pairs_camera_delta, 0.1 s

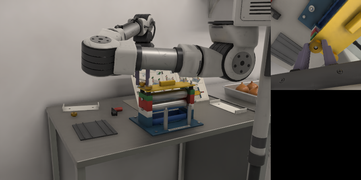R 27 -31 1015, 0 97 25, 98 5 -17, 27. Base. Camera 400, 0 -97 -25

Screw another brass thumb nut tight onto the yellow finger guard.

position x=+0 y=+1 z=+0 rotation rx=+0.0 ry=-1.5 rz=-0.4 grip=+15
